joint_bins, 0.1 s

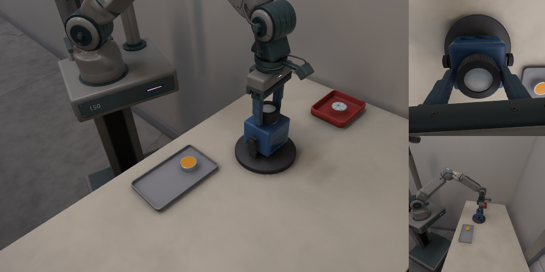R joints -52 46 -38 79 30 64 169, 581 294 135, 0 0 -100, 36 -93 0, 67. Torso joints 536. Camera 1117 -97 637, -70 29 -66, 44 90 -7

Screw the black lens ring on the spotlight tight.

131 126 135 129 123 126 102 155 128
